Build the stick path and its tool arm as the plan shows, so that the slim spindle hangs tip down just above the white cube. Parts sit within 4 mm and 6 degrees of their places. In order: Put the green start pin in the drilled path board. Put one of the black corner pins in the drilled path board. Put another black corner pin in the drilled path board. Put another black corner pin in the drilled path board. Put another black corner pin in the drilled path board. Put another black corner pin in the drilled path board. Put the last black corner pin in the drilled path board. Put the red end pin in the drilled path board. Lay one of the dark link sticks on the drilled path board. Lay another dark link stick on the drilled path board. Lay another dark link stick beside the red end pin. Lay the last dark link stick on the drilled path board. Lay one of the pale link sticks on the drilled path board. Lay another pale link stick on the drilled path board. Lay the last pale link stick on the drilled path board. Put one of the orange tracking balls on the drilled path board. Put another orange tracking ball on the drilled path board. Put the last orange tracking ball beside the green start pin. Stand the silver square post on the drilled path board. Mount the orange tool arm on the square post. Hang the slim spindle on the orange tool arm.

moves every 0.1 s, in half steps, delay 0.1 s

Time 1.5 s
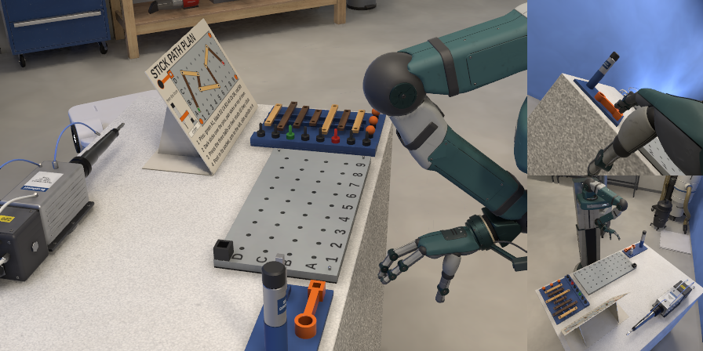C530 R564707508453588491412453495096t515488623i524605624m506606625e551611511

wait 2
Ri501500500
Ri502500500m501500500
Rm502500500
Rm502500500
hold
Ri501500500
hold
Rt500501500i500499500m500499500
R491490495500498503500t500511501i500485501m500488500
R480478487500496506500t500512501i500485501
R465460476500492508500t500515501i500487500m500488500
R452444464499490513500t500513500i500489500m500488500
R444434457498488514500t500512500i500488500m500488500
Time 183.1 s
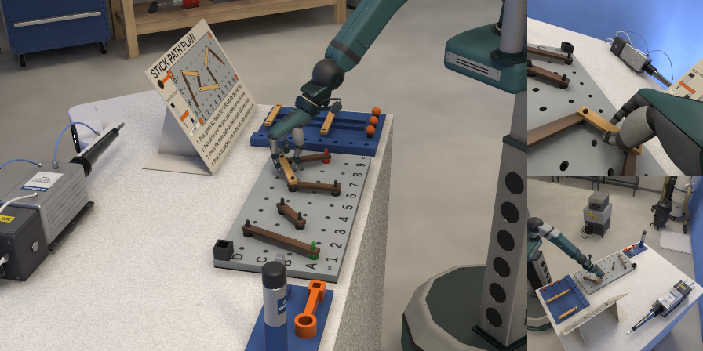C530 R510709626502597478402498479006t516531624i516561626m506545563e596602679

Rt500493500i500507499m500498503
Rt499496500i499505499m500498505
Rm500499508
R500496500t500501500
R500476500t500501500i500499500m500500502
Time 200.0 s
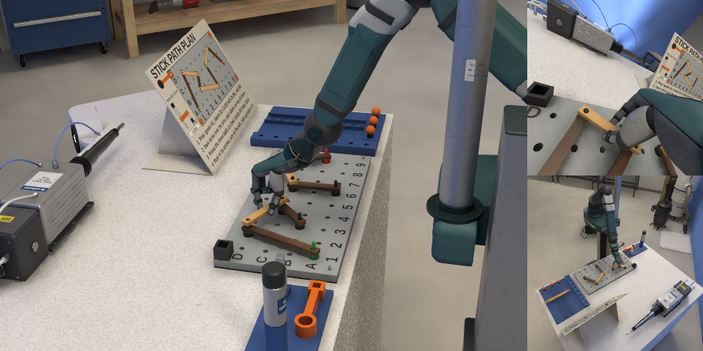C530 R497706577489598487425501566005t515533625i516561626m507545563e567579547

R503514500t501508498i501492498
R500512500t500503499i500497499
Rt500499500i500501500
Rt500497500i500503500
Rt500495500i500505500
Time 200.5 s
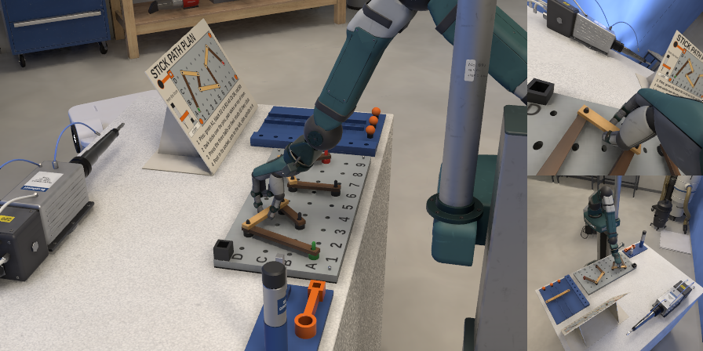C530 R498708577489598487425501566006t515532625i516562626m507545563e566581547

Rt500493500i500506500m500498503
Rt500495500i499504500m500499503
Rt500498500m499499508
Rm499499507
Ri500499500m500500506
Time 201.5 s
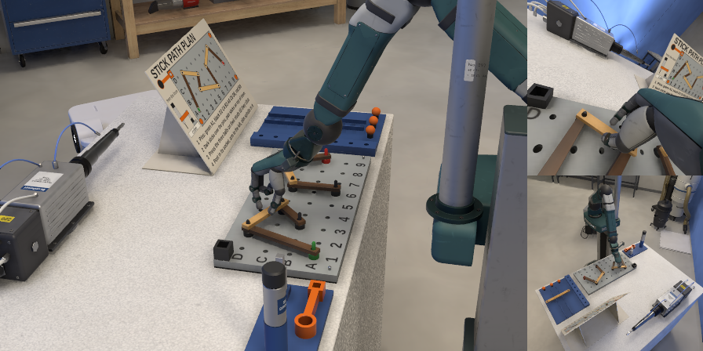C530 R497706577489598487425500566009t515530624i515563625m506543573e568578546

R500474500
hold
hold
hold
hold
B504500500
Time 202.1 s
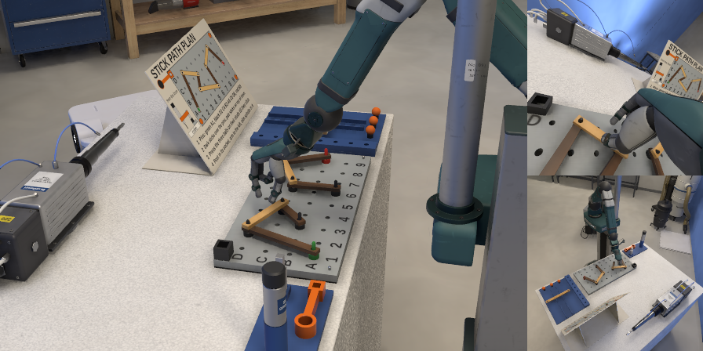C530 R498698577489598487425501566011t515528624i516565625m506543574e571574545

B510500500
B519500500
B527500500
B534500500
B541500500
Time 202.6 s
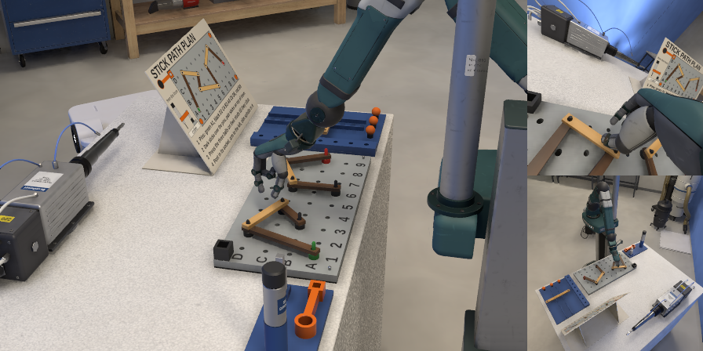C530 R499698584489599487425501566011t515528624i516565625m506543574e573574552

B547500500
B553500500
B559500500
B564500500
B568500500
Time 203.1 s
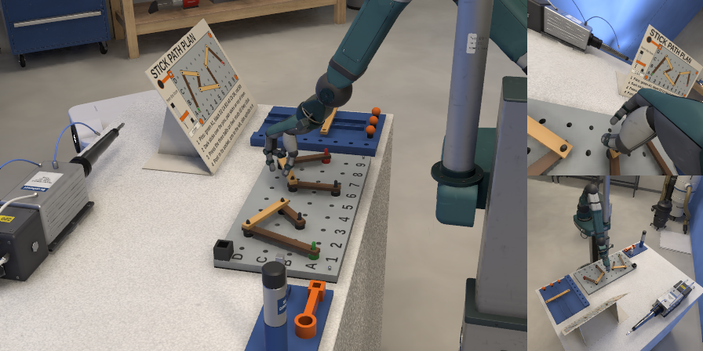C530 R506698609489599487425501566011t515528624i516565625m506543574e579574576

B571500500
B573500500
B573500500
B574500500
B575500500
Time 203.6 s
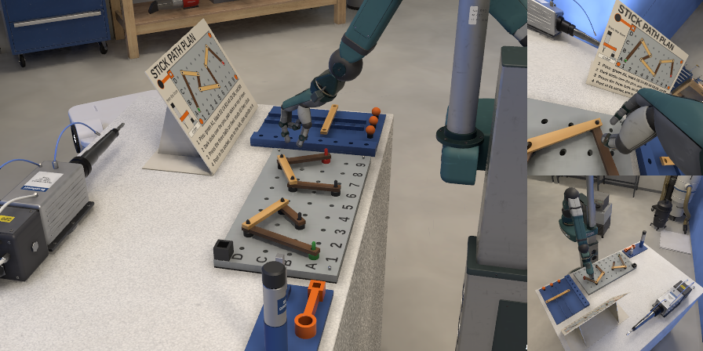C530 R515698645489598487425501566011t515528624i516565625m506543574e589574612

B573500500
B570500500
B567500500
B564500500
B560500500
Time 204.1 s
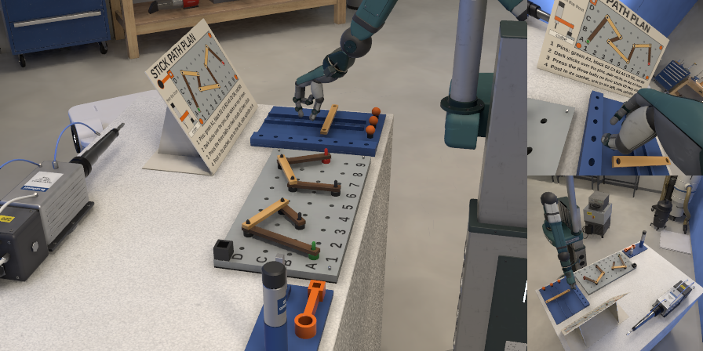C530 R525698681489598487425501566011t515528624i516565625m506543574e598574648

B555500500
B548500500
B541500500
B535500500
B527500500
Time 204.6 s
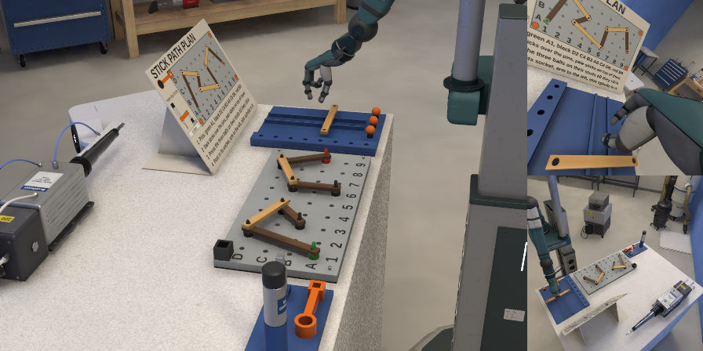C530 R532699708489598486425501566011t515528624i516565625m506543574e605574675

B519500500
B512500500
hold
hold
hold
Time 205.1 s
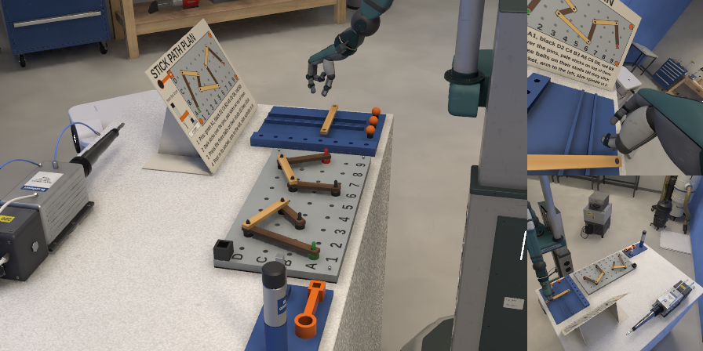C530 R534698717489598486425501566011t515528624i516565625m506543574e608574684

hold
hold
R504500496504494498500
R508500488507488495500
R511498483511482494500
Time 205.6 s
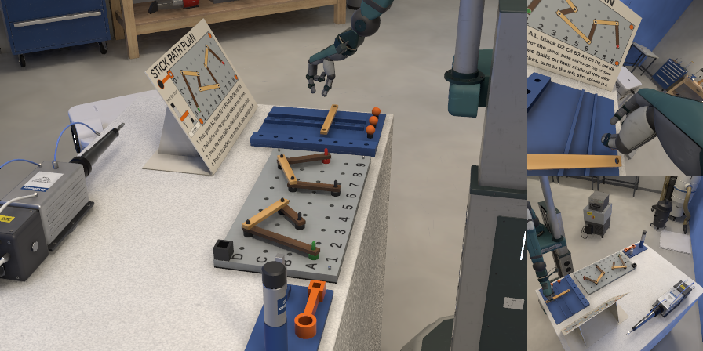C530 R534699716490599487424500565011t515528624i516565625m506543574e608574684

R513500480514476494500
R515500475517472491500
R516500474517470491500
R517504472517470491500
R516508474517470491500
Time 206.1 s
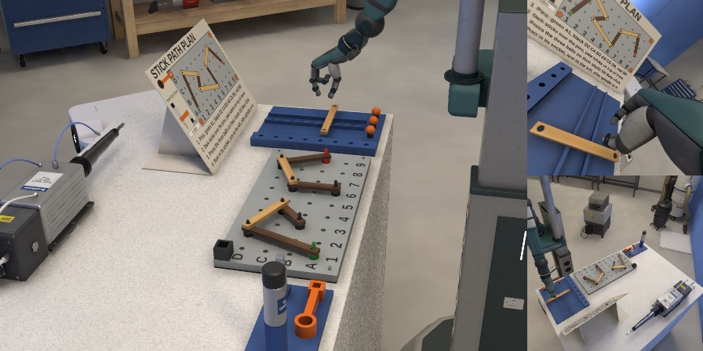C530 R538698711498600499412499547011t515528624i516565625m506543574e609572681

R513516477515474492500
R512522481511478494500
R509528487507486495500
R504528493504492498500
R500522497
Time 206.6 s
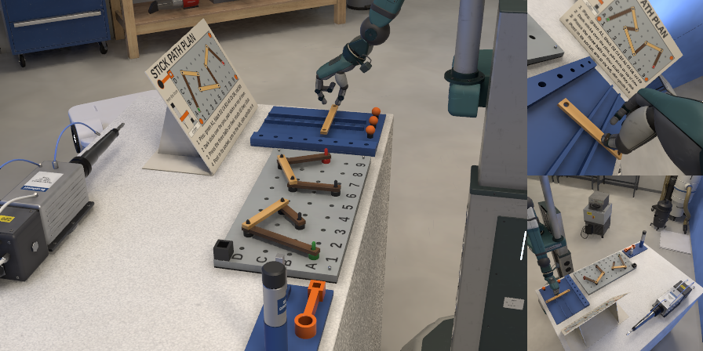C530 R542702707503599511404500528011t515528624i516565625m506543574e607573679

R500516497
R500510500
R500506500
hold
hold
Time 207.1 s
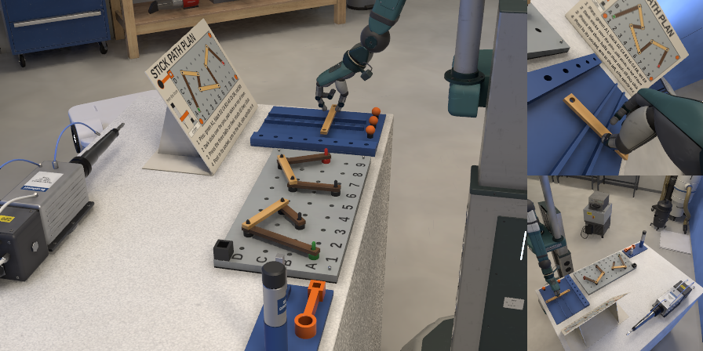C530 R542707706503599512403500526011t515528624i516565625m506543574e605575680

hold
R497510494
R494522492
R495530493499500499500
R498528496
R499518499
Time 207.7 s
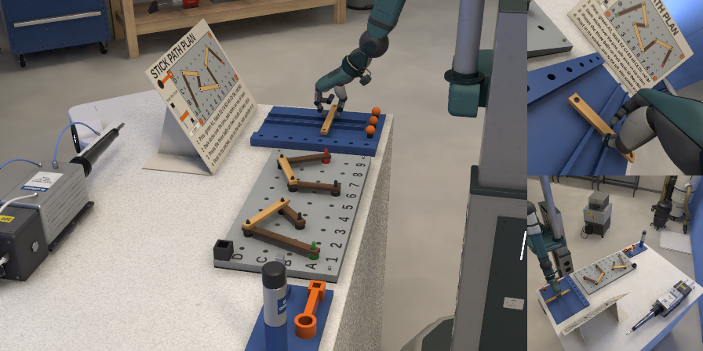C530 R541711705503599511403500525011t515528624i516565625m506543574e602578681

R500508500
hold
hold
Rt500504500i500496500
hold
Ri500496500
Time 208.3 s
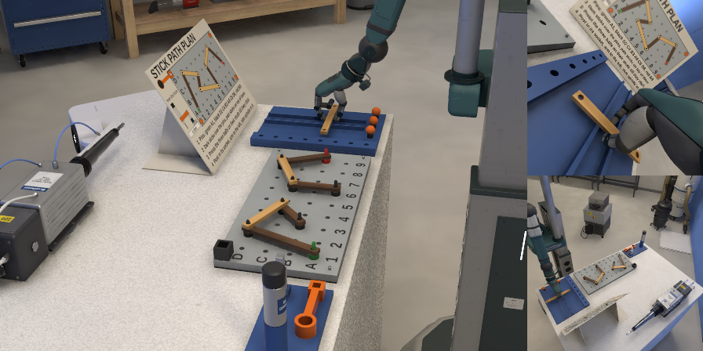C530 R541714705503599511403500525010t515529624i516564625m506543574e601580681

Rt500503500
Rt500502500i500497499
Rt500505499i501493498m500500498
Rt501509497i502490496m500500497
Ri501491497m500500497
Rt500510497i501491497m500500497
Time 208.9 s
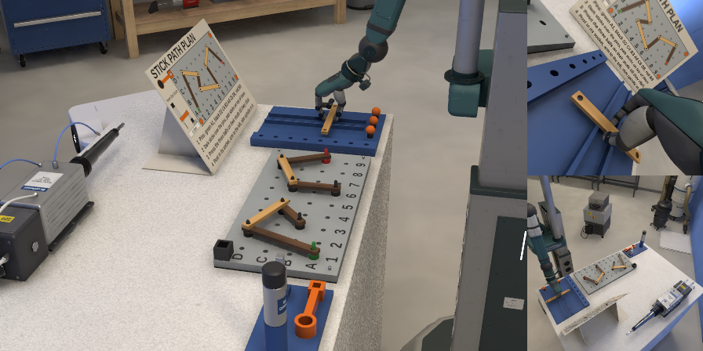C530 R541714705503599511403500525005t516531624i516560625m507543572e601580681

Rm500500497
Rm500500497
R500496500t501510498m500500497
R500480500
R500462500m500500497
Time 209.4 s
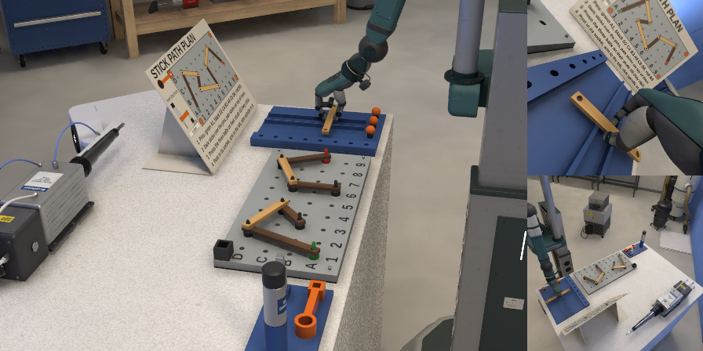C530 R541714705503599511403500525005t515532624i516560625m507544568e601580681

R501444499
R501434499m500500497
R500442500
R500458500
R500478500m500501499
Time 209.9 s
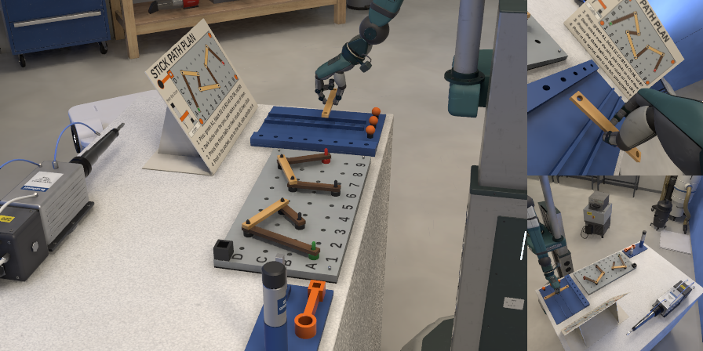C530 R541700705503599511403500525005t515532624i516560625m507544564e609571678

hold
hold
hold
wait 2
B497500500
B490500500
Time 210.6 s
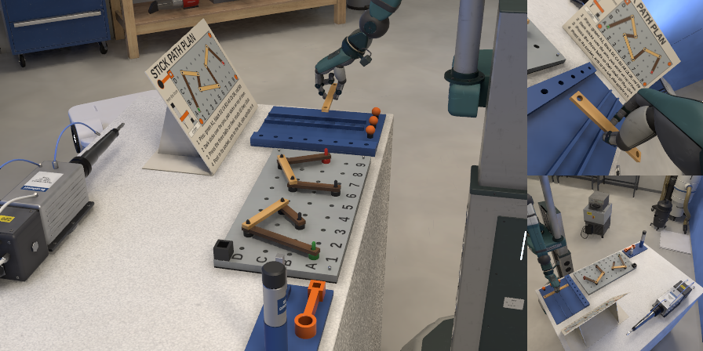C530 R541697705503599511403500525005t515532624i516560625m507545563e610569677

B482500500
B475500500
B469500500
B462500501
B455500501
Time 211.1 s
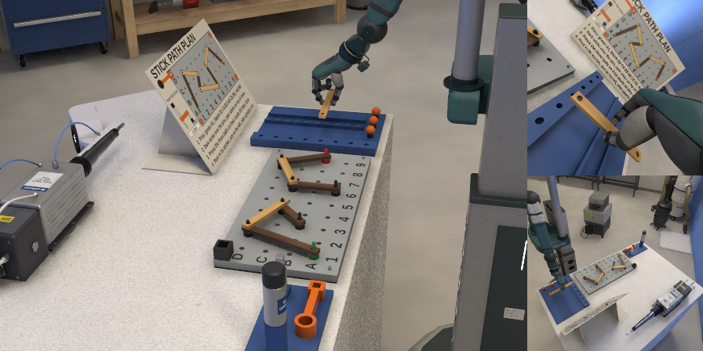C530 R538697694503599511403500525005t515532624i516560625m507545563e608569667

B449500501
B444500500
B440500500
B436500500
B432500501
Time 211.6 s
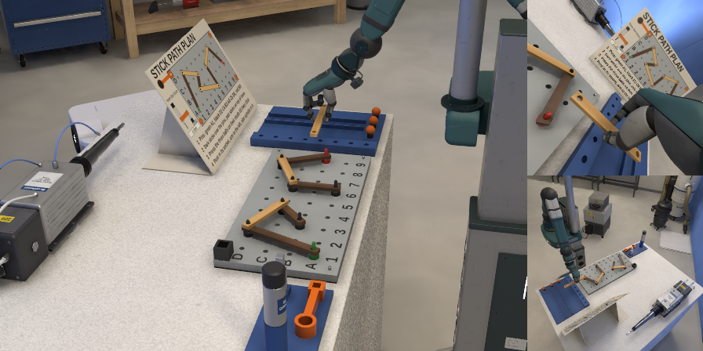C530 R531697666503599511403500525005t515532624i516560625m507545563e601569641

B428500501
B426500501
B426500501
Rt502510497i501491498 B426500501
B425500501
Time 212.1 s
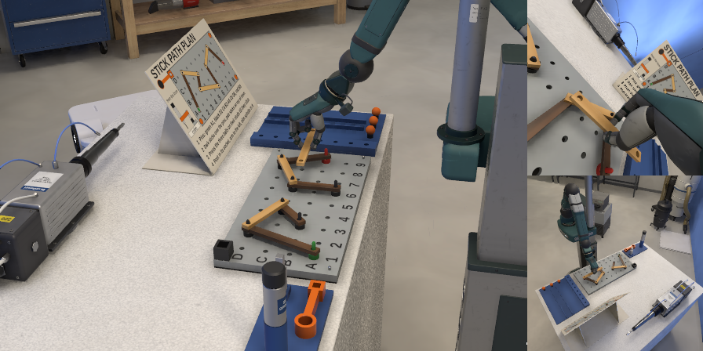C530 R521697629503599511403500525005t515532624i516560625m507545563e591569605

B426500500
B427500500
B429500501
B432500501
B437500501
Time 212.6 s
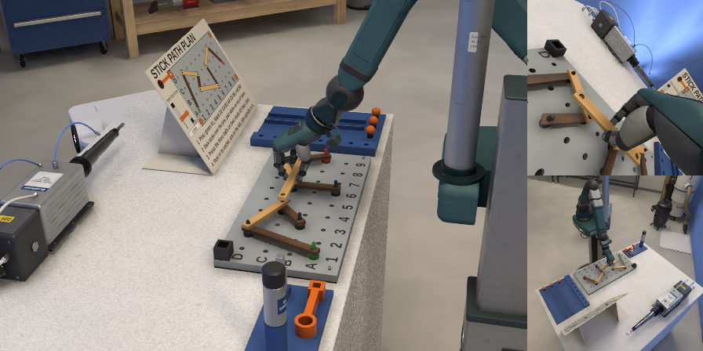C530 R511697591503599511403500525005t516533624i515561626m507545563e582569568

B442500500
B446500500
B451500500
B457500501
B463500501
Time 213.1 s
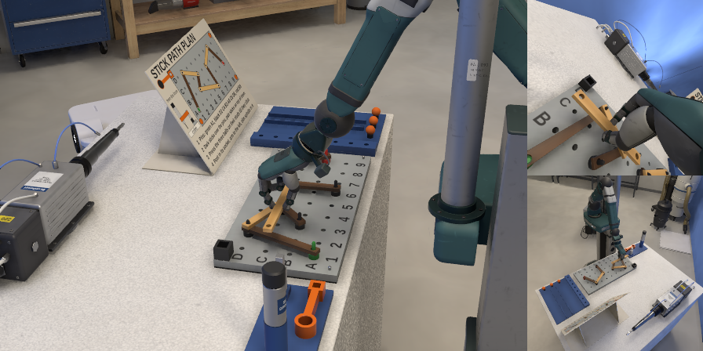C530 R504697563503599511403500525005t516533624i515561626m507545563e574569538

B471500500
B478500500
B485500500
B492500500
hold
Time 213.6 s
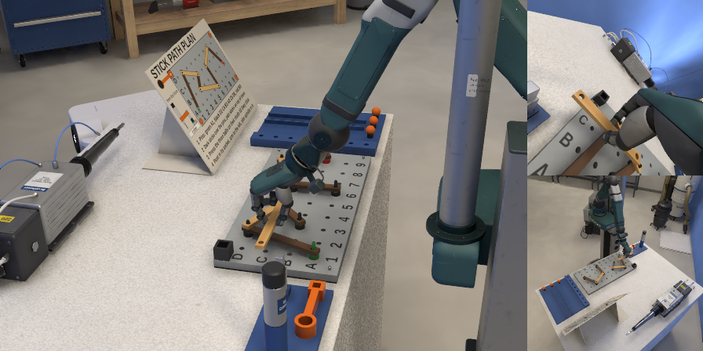C530 R501697551503599511403500524005t516533624i515561626m507545563e571569524

hold
hold
hold
R501500501
R512500516500504500500t500509497i502490497
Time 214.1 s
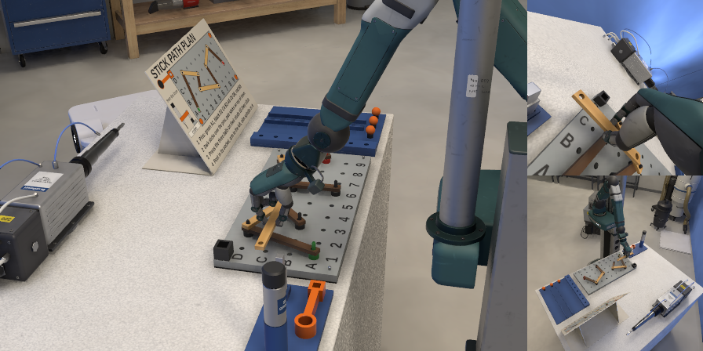C530 R501697551503599511403500524005t516533624i515561626m507545563e571569524

R524500536500510500500
R539498555500516500500
R551498572500520500500
R557500583499522499500
R562500589499524499500
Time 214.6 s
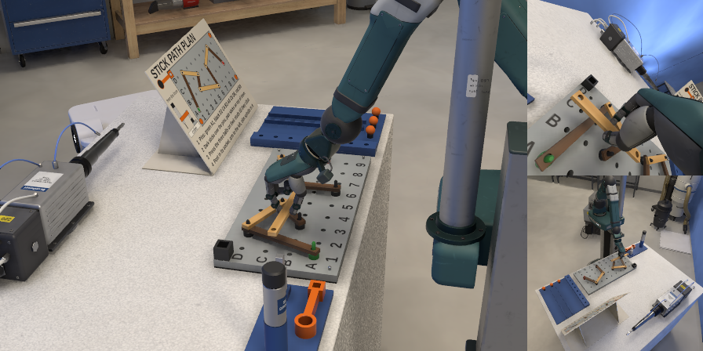C530 R510697563504599510407500536005t515533624i516561626m507545563e574568528

R563500591500524500500
R562500589501524499500
R556502581500520497500
R547504567501516499500
R530512544500510500500
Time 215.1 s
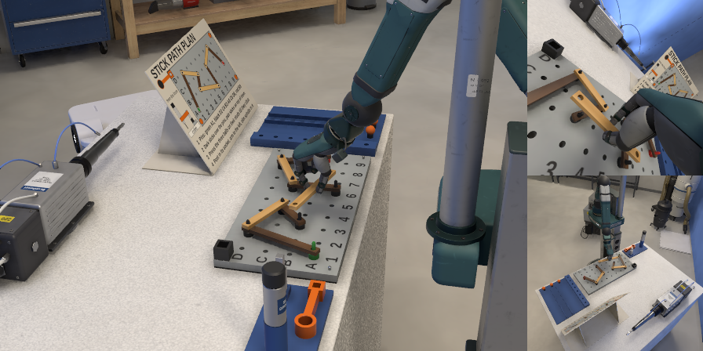C530 R524698585507599508416502554005t515533624i516561626m507545563e580569537

R517518523500506500500
R507518510
R504516504
R503510500
R503506500
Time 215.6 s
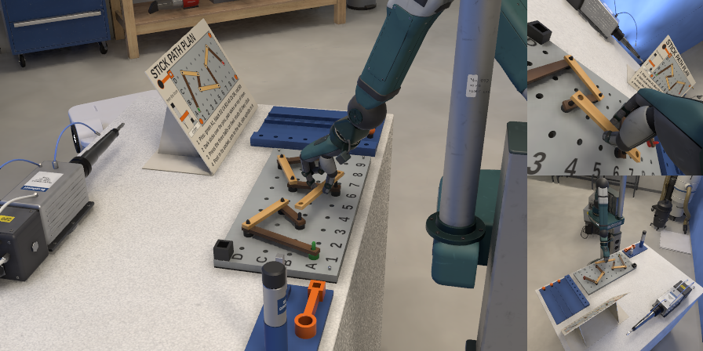C530 R527701589508599508418502558005t515533624i516561626m507545563e580571542

hold
hold
R500500500
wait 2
R499500499501498501500
R496502499503498503500
R494502497506496503500
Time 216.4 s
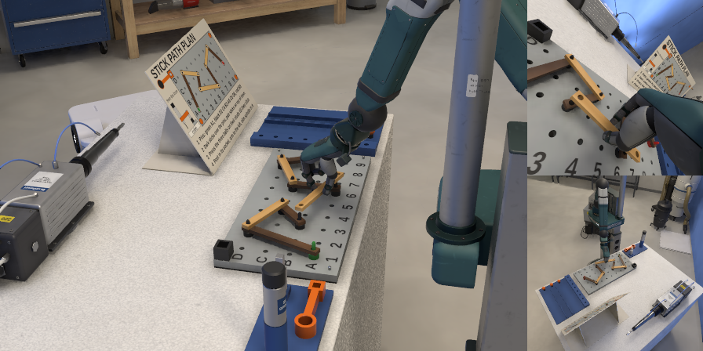C530 R527702589507599509418501557005t515533624i516561626m507545563e580572542

R496502499
R497504500501498501500
R497508500501500501500
R499508499
R500508500
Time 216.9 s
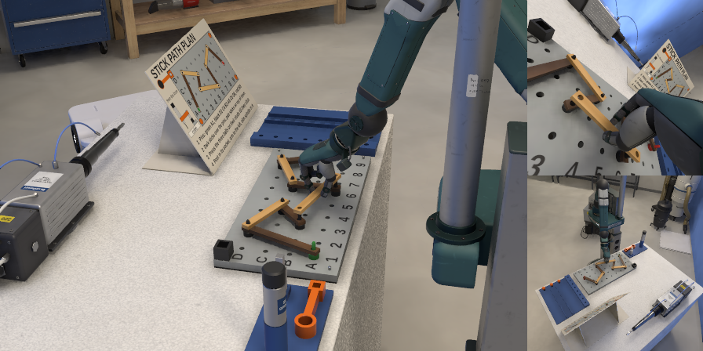C530 R526704589506599512417498556005t515533624i516561626m507545563e578573543

R501508499
R501508499
R500508500
R500508500
hold
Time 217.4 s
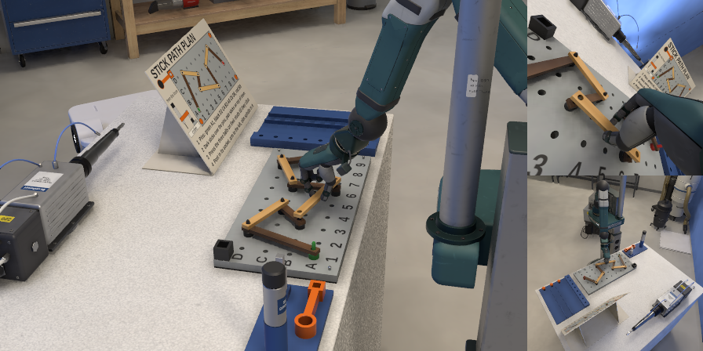C530 R526706589505599512417498556005t515533624i516561626m507545563e577574544

hold
hold
R500508500
R500514500t501506498i501492497
R500512500t500502499i500497499
Rt500499500i500501500
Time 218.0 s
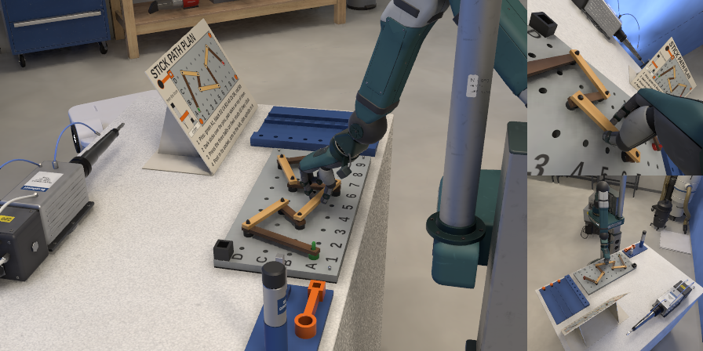C530 R526707589505599512417498556005t515533624i516561626m507545563e576576545

Rt500497500i500504500
Rt500496500i500506500
Rt500495500i500506500m500500502
Rt500497500i499504500m500500506
Ri499501500m499500507
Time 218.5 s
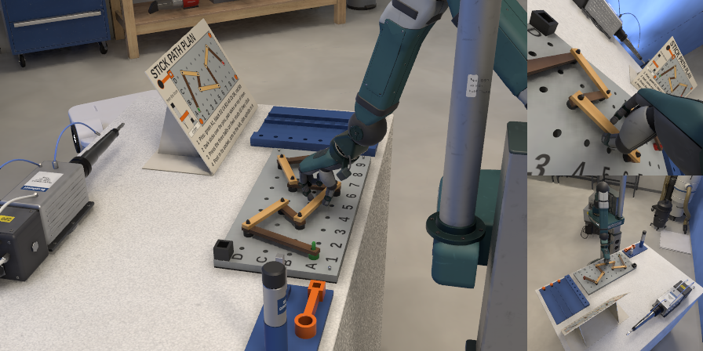C530 R526708589505599512417498556012t515528624i516567625m507545563e576576545

R500496500m499500506
R500478500m500501503
R501460499m500500502
R503452500m500500502
R501456501
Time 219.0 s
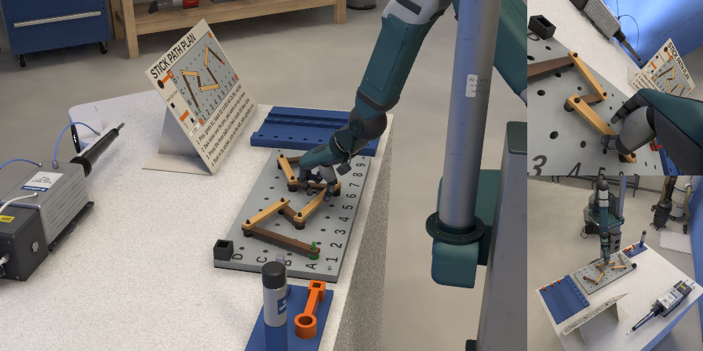C530 R526704589505599512417498556015t515526624i515568625m506545571e578573543

R499474501m500500502
hold
hold
Rm500499501
B500500499
B500500489
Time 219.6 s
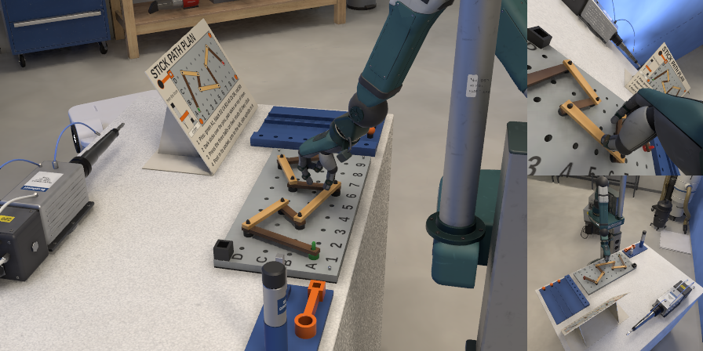C530 R526698589505599512417498556014t515526624i515568625m506544573e581570540

B500500472
R504500501 B500500454
B500500443
B500500440
B500500445
